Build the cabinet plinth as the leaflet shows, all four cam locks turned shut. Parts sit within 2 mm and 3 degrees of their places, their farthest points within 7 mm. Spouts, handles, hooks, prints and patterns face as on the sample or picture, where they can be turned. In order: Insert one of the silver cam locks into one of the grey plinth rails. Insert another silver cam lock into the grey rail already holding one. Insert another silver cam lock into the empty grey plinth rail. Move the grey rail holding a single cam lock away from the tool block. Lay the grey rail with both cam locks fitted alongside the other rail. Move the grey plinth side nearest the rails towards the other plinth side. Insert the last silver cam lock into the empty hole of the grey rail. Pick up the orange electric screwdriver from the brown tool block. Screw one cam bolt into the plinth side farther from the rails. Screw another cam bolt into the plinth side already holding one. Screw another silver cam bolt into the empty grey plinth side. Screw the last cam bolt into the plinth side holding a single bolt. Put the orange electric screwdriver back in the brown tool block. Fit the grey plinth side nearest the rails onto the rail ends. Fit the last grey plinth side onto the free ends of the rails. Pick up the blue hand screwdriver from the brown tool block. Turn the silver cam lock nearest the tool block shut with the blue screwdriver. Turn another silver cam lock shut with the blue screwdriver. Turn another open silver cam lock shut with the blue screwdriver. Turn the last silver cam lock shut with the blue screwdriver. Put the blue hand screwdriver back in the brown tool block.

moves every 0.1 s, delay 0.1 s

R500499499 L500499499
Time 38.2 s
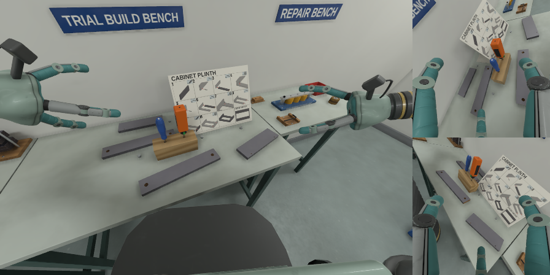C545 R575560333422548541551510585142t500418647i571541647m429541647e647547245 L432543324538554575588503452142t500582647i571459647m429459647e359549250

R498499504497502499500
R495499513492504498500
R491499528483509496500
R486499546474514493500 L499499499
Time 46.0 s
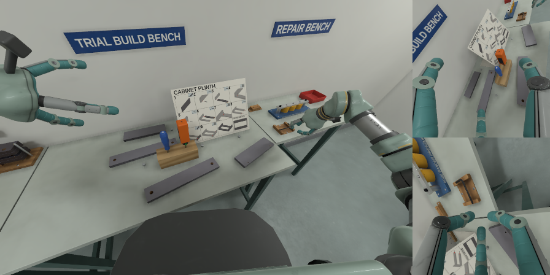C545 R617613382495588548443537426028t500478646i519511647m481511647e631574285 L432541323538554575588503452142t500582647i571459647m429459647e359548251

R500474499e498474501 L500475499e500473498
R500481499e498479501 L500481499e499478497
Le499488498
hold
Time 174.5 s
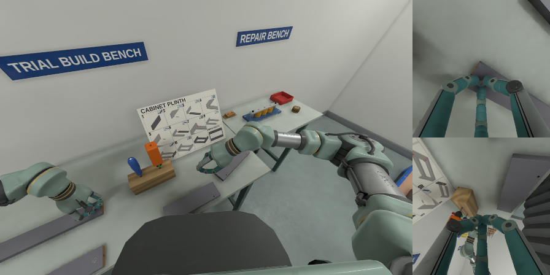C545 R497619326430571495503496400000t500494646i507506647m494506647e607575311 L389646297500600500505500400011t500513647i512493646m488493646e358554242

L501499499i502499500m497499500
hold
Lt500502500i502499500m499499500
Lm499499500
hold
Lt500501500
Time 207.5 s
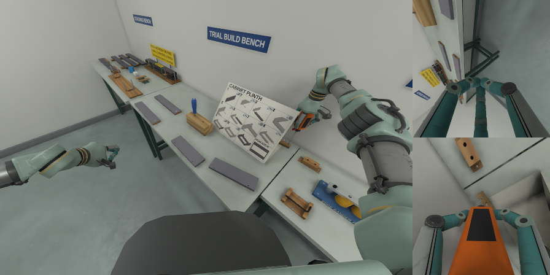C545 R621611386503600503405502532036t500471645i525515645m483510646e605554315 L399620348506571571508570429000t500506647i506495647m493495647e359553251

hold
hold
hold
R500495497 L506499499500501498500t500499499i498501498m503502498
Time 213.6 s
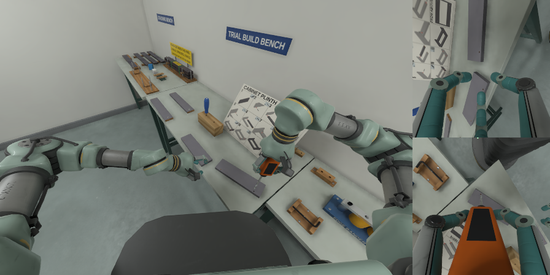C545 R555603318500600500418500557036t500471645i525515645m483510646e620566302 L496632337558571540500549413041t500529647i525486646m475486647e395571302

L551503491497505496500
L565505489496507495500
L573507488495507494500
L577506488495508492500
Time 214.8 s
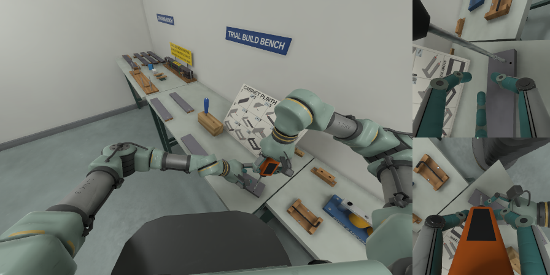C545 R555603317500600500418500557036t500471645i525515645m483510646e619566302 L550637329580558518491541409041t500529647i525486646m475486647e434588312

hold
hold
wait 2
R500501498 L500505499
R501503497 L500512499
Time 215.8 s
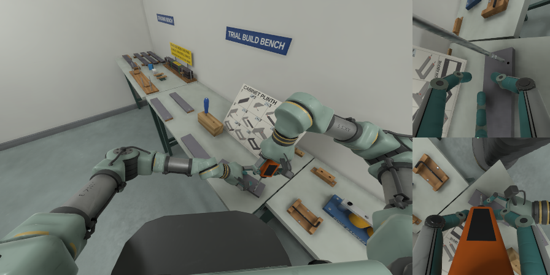C545 R555605317500600500418500557036t500471645i525515645m483510646e619567301 L551642329580557518491541409041t500529647i525486646m475486647e436591311

R499501498 L499510499
R499501498 L499508499
R499501499 L498508499500500500500
hold
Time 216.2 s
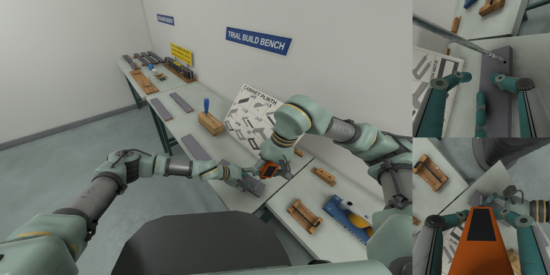C545 R555606317500600500418500557036t500471645i525515645m483510646e620568301 L551644329581557518491541409039t500526645i525486646m477485646e436593311

hold
Lt500504502
Lt500505502m498503500
Lt500506503m497503501
Lt500507503
R499500499 Lm496503501
R499501500 Lt500508503m496503501
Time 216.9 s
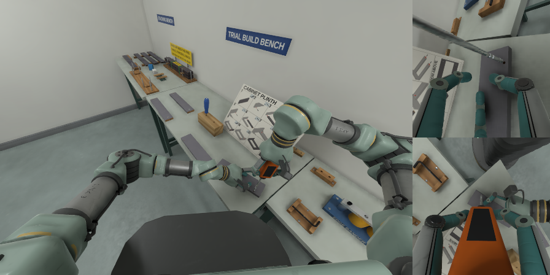C545 R555607318500600500418500557036t500471645i525515645m483510646e620568301 L551645329581556517491541409038t500525645i525486646m478485646e436594311

R499502500 Lt500509503
R499502500 Lm495503500
R499503499 Lt500510503
R499503499
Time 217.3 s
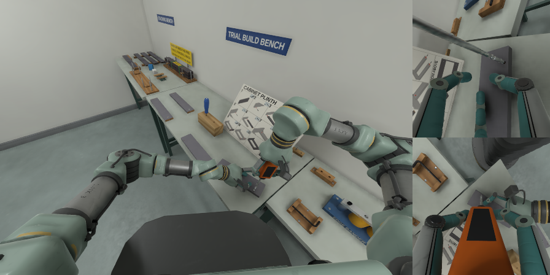C545 R555608318500600500418500557036t500471645i525515645m483510646e620569301 L551644329581556517491541409038t500525646i525486646m477486646e436593311

R499502499i464471467m531482478 Lm494503501
R499502499 Lt500511503
R500502499 Lt500511504
Lt500511504
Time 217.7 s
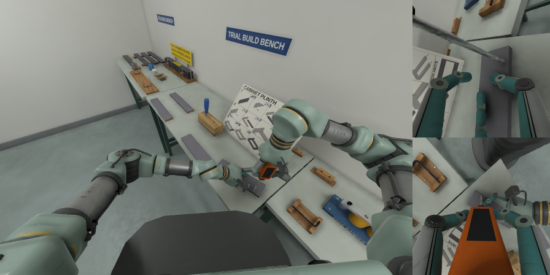C545 R555609318500600500418500557036t500471645i526514645m483510646e620570301 L551644329581556517491541409038t500526646i525486646m477487646e436593311

R500502499 Lt500512504m493502502
hold
hold
Lt500512503m493501501
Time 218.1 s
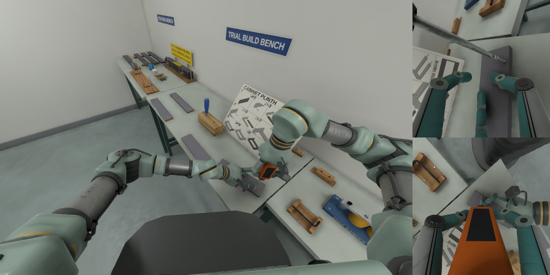C545 R555609318500600501418500557036t500471645i526514645m483510646e620570301 L551644330581556517491541409038t500526647i525486646m477487646e437593311

Lt500513503
Lm493500501
hold
Lm492500502
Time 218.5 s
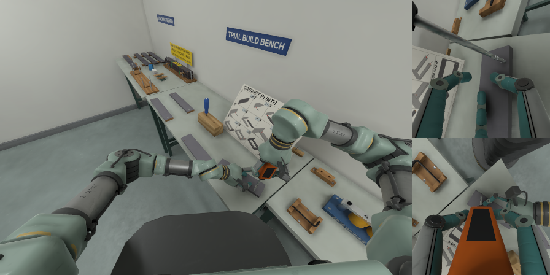C545 R555609318500600501418500557036t500471645i526514645m483510646e620570301 L551644330581556517491541409038t500527647i525486646m477487646e436593311

R500502499 Lt500514503m492499502
hold
hold
hold
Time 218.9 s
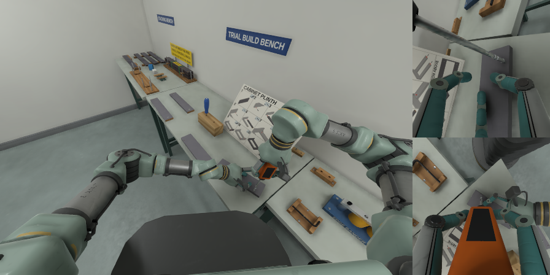C545 R555609318500600501418500557036t500471645i526514645m483510646e620570301 L551644330581556517491541409039t500527647i525486646m476487646e436593311

R500504499 Lt500514502
R500506499 Lm492498502
R499507499
R499508499 Lt500513503m491498502
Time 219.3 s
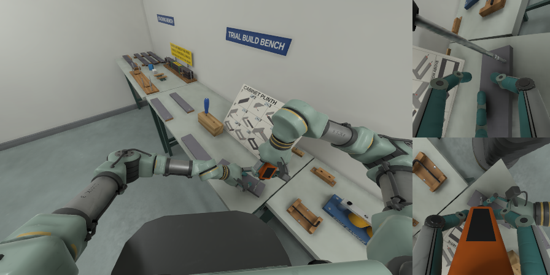C545 R555610318500600501418500557036t500471645i526514645m483510646e620570301 L551644330581556518491541409039t500528646i525486646m476487646e436593311

hold
Rt500533483i461478473m536479468 Lt500512503m491498502
R500507499
R500507499
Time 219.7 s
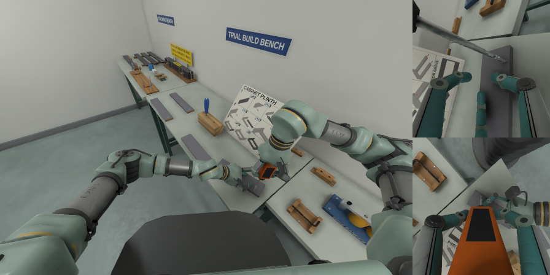C545 R555610318500600501418500557036t500470645i526514645m484510646e620570301 L552644330581556518491542409040t500528646i525486646m476487646e437594311

R500507499 Lm491498502
R500507499
R500507499 Lt500512504
R499508499
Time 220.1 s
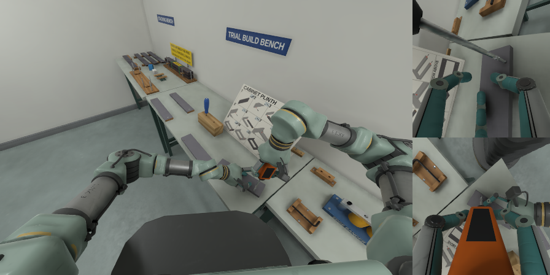C545 R555610318501600501418500557036t500471645i525515645m484510645e620570301 L552644330581556518491542409040t500528646i525486646m476486647e437594311

Lm490498502
Lt500512503
Lt500512503
R500507499
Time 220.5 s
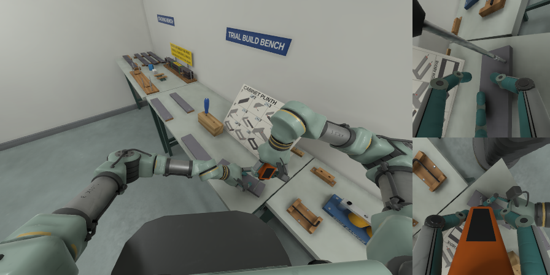C545 R555611318501600501418500557036t500471645i526514645m484510645e620570301 L552644330581556518491542409040t500527646i525486646m476485647e437593311

R500508499
hold
Lm491499501
hold
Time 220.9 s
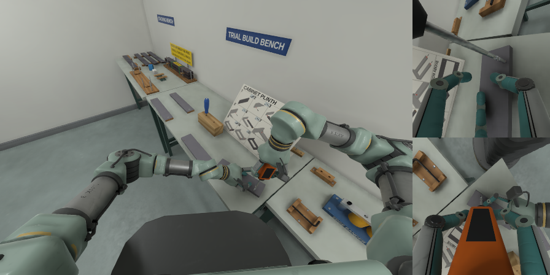C545 R555611318501600501417500556036t500471645i526514645m484510645e620571301 L551644330581556518491542409040t500527646i525486646m476485647e437593311

Lm491500501
R499508499
hold
Lt500511503m492501502
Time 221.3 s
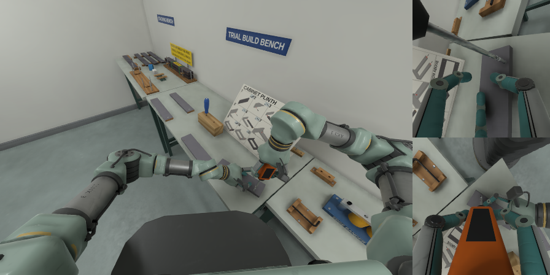C545 R555611318501600501417500556036t500471645i526514645m484510645e620571301 L551644330581556518491542409040t500527646i525486646m475485646e437593311

hold
R500508498
hold
hold
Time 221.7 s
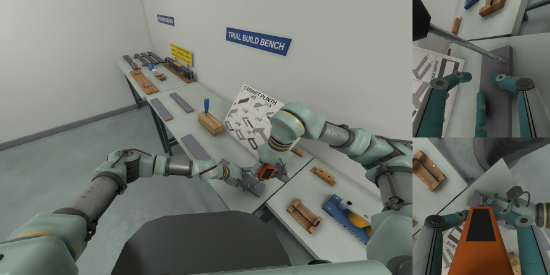C545 R555611318501600501417500556036t500470645i526514645m484510645e620571301 L551644330581556518491542410040t500527646i525486646m475485647e437593311

Lm492502502
hold
hold
hold
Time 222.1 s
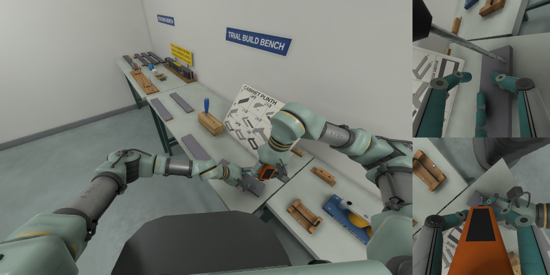C545 R555611318501600501417500556036t500471645i526514645m484510645e620571301 L552644330581556518491542410040t500527646i525486646m475485647e437593311

hold
hold
hold
Lm493502501
Lt500510502
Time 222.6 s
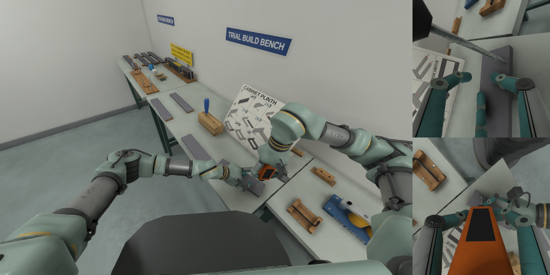C545 R555611318501600501417500556036t500471645i526514645m484510645e620571301 L551644330581556518491542410040t500527646i525486646m475485647e437594311

hold
R500501499 Lm493503501
R500494499
R503487500
R507481502
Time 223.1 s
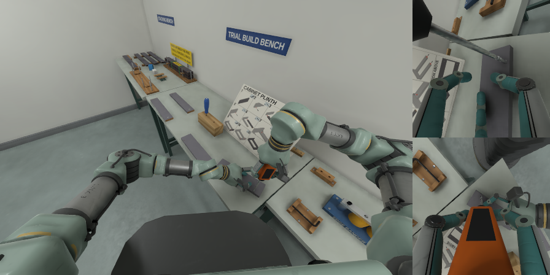C545 R555611318501600500417500557036t500471645i526515645m484510645e620570301 L551644330581556518491542409040t500528646i525486646m476486647e436593311

R520482506500500500500
R535486512500499500500
R552492518501497500500 Lt500509503
R564495522501496499500
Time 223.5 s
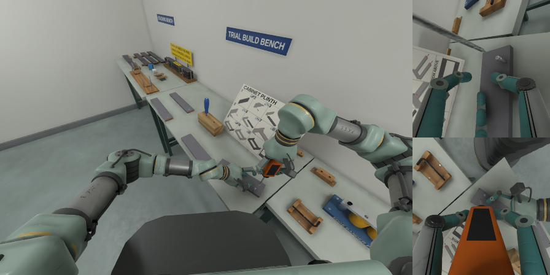C545 R562606320500600500417500556036t500471645i526515645m484510645e627566295 L552644330581556518491542409040t500528646i525486646m476486647e436593311

R572497524501496499500
R575498525500496499500 Lt500509503
R577498526500496499500
R577497526500496499500 Lm493503501
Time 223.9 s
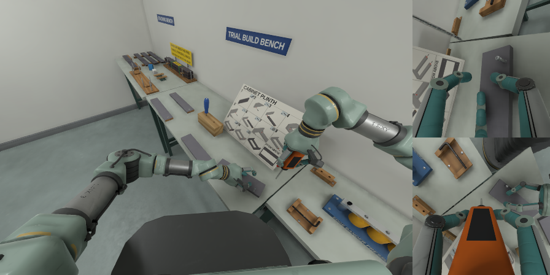C545 R582606327501600501415500553036t500471645i526515645m484510645e635562284 L551644330581556518491542409040t500527646i525486646m476486647e436593311

R577497527501495499500 Lt500509503
R576497527501495499500i462476472m536480468
R574498527501496498500
R570498528500496498500
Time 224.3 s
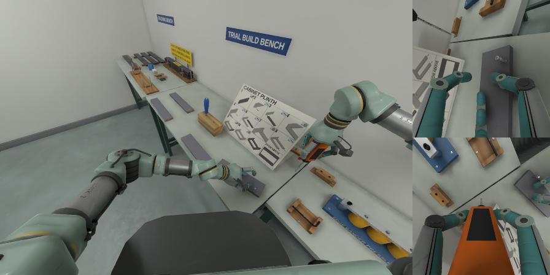C545 R609606337501600501412500548036t500471645i526515645m484510645e640558274 L551644330581556517491542409040t500527646i525486646m476486647e436593311

R560500531 Lt500508502
R547501535500498499500 Lm493504501
R533503538
R523503540501499499500 Lm494504501
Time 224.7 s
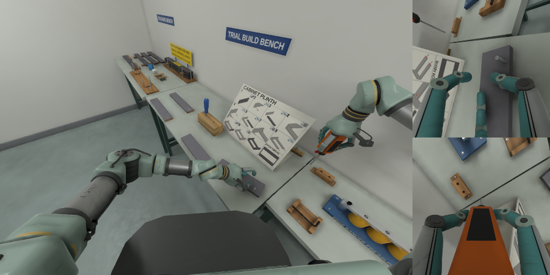C545 R628606348501600501411501546036t500471645i526514645m484510645e637557279 L551644330581556518491542410040t500527646i525486646m476486647e436593311

R514502541
R507502541 Lt500508503
R499501539
R493501536
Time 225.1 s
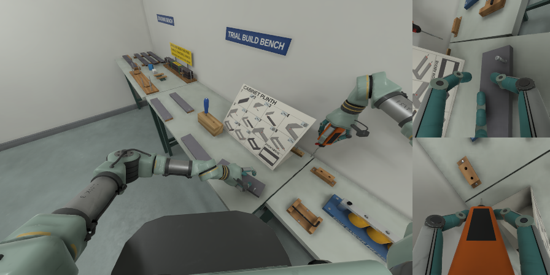C545 R634608360502600501411501545036t500471645i526514645m484510645e630557291 L551644330581556518491542409040t500527646i525486646m476486647e436593311

R488501533
R485501531
R484501528
R486500524 Lm494505500
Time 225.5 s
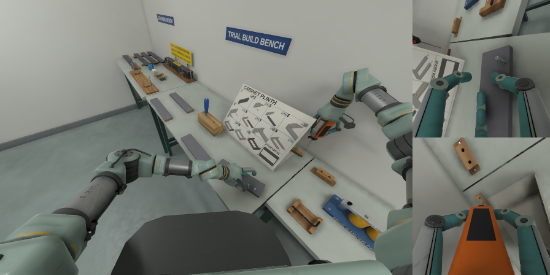C545 R631609370502600501411501545036t500471645i526514645m484510645e623557299 L551644329581556517491541409040t500527646i525486646m476485647e436593311

R490499516
hold
R497498502 Lm494505501
hold
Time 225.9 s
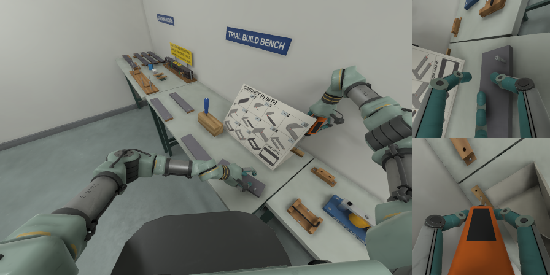C545 R628610377502600501411501545036t500471645i526514645m484510645e617556306 L551644329581556517491541409040t500527646i525486646m476486646e436593310

hold
hold
Ri462475472m536481468
Lt500508502
hold
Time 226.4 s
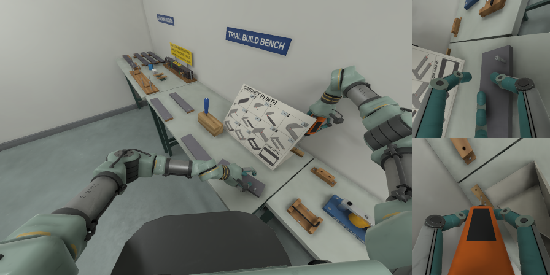C545 R628610377502600501411501545036t500471645i526514645m484510645e616556306 L551644329581556517491541409040t500527646i525486646m476486647e436593310

hold
R499498498501499500500
R499499497501498499500 Lt500508502
R499501497
R499503497
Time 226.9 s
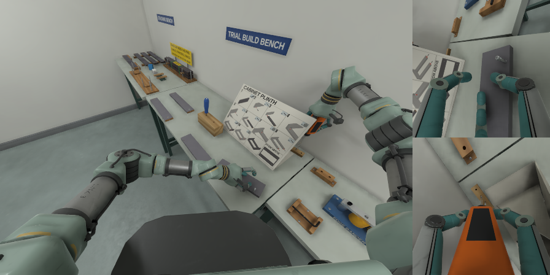C545 R628610377503600502410501544036t500471645i526514645m484510645e617557306 L551644329581556518491542409040t500527646i525486646m476486647e436593310

R499504498
R499504498
hold
hold
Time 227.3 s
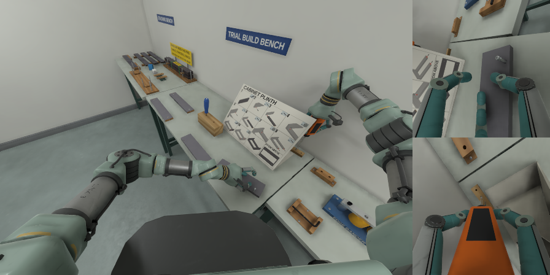C545 R628611377503600502410502544036t500471645i526514645m484510645e618558305 L551644330581556518491542410040t500528646i525486646m476486647e436593311

hold
R500501499
hold
hold
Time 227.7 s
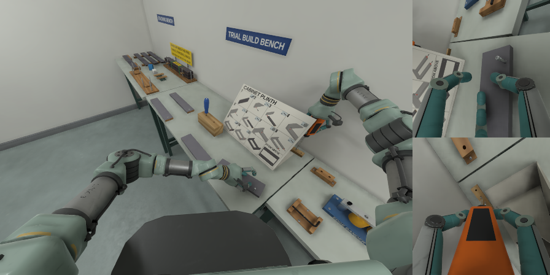C545 R628611377503600502410502544036t500471645i526514645m484510645e618558305 L551644330581556518491542410040t500527646i525486646m476486647e436594311

hold
Lt500507502
hold
R500497499
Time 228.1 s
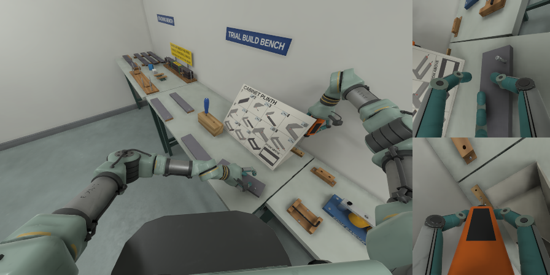C545 R628611377503600502410501544036t500471645i526514645m485510645e618558305 L551644330581556518491542410040t500527646i525486646m476486647e436594311

R500491499
R500485497
R500480495
R504481489 Lm494504500
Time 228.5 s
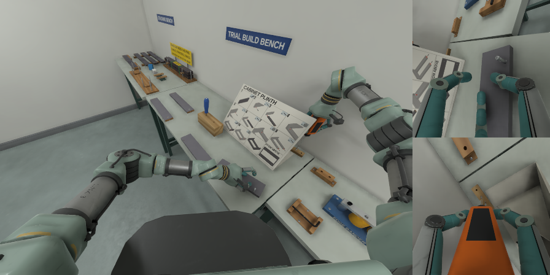C545 R628609376503600502410502544036t500471645i526514645m484510645e618557305 L551644329581556518491542409040t500527646i525486646m476486647e436593310

R510486482
R515491474
R518495468 Lm494503501
R513496461
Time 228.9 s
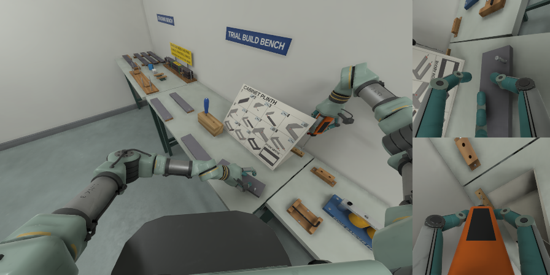C545 R632605370503600502410502544036t500471645i526514645m484510645e625555298 L551644329581556517491541409040t500527646i525486646m476486646e436593310

R505495457
R495495453 Lt500508503
R487494451
R479493451
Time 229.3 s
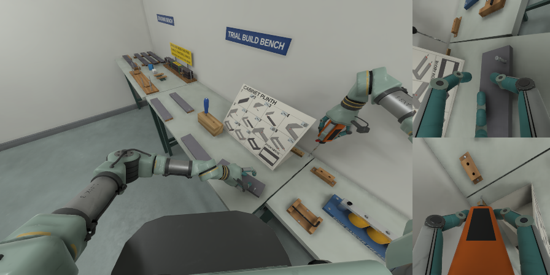C545 R633605358503600503410502544036t500471645i526514645m484510645e632556288 L551644329581556517491541409039t500527646i525486646m476486646e436593311

R471491452 Lm494504502
R458491459
R444493467499500500500
R431495478 Lm493503501
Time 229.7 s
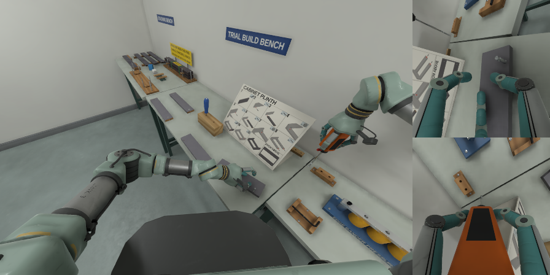C545 R621603343504600503410502544036t500471645i526514645m484510645e639556275 L551644330581556518491542410039t500527646i525486646m476486647e436593311

R423497486500501500500
R419498494502501501500
R418498499504501501500
R418498503505500502500
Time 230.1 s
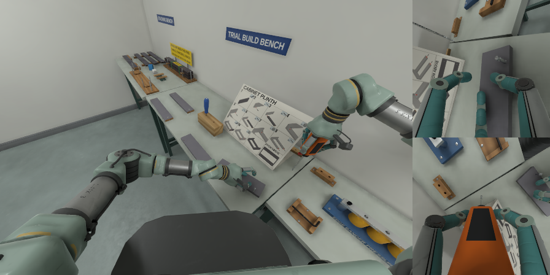C545 R597602339504600504411501545036t500471645i526514645m484510645e636558282 L551644330581556517491541409039t500527646i525486646m476486647e436593311

R418498506505500502500
R418498509505500502500
R418499511504501502500 Lt500509502
R418499512503501503500e451507552
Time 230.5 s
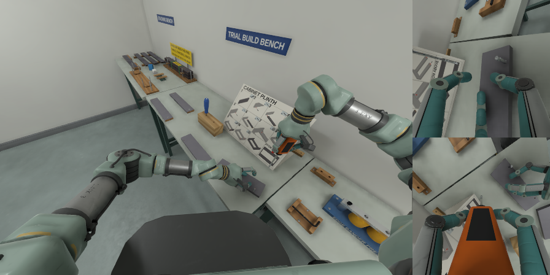C545 R571602342502599510411497545036t500471645i526514645m484510645e625562297 L551644330581556517491541409039t500527646i525486646m476486647e436593311

R418499511e446501551
R418499510500500502500e441499549
R418499508498500501500
R421500505495500501500 Lm492502501
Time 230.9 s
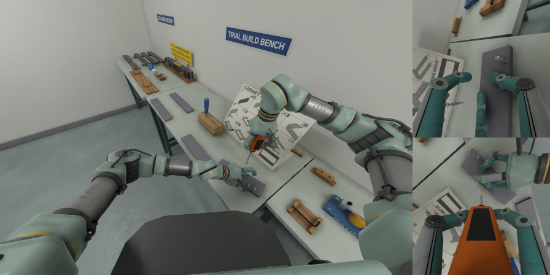C545 R545603346500599510411495545036t500471645i526514645m484510645e607563313 L551644330581556518491541409039t500527646i525486646m476487647e436594311

R426500502493500500500
R439500500492500500500
R454499499493500500500
R472498499 Lm492502501
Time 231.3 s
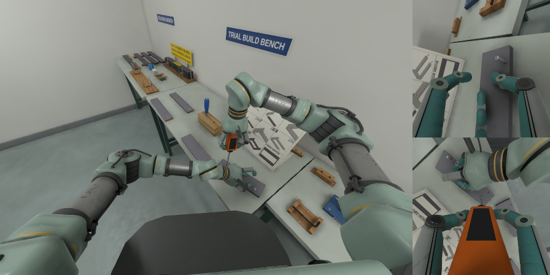C545 R524604346500600502411499546036t500471645i526514645m484510645e588563323 L552644329581556518491541409039t500527646i525486646m476486646e437594310

R486498498
hold
R499498499
Lt500509503
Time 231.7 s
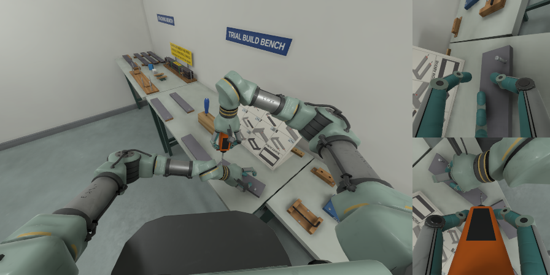C545 R520604346500600501411500546036t500471645i526514645m484510645e585563324 L552644329581556518491542409039t500527646i525486646m476486646e437594310

Rm536482469
hold
hold
hold
Lm491502501
R501498499
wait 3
R501502498 Lm491502502
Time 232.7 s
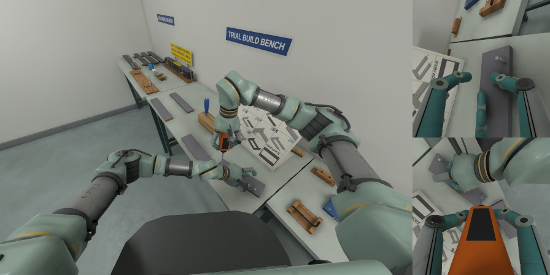C545 R520604346500600501411500546036t500471645i526514645m485511645e585563324 L552644329581556517491541409040t500527646i525486646m476486646e437594310

R501504497
R501505497
R501504498 Lm491501502
R501503499
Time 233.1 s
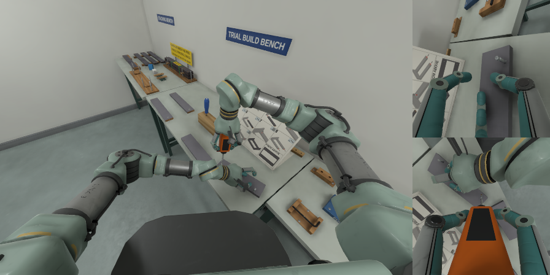C545 R521605345500600501411500546036t500471645i526514645m485511645e585564324 L552644329581556517491542410040t500527646i525486646m476486646e437594310

R500503499
R500502499
R500502499
hold
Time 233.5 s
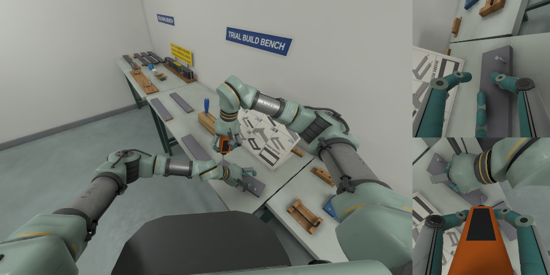C545 R521607345500600501411500546036t500471645i526514645m485511645e585565324 L552644329581556518491542410040t500527646i525486646m476486646e437594310

hold
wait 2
R500499499 Lt500510503
R500501499
R500502499
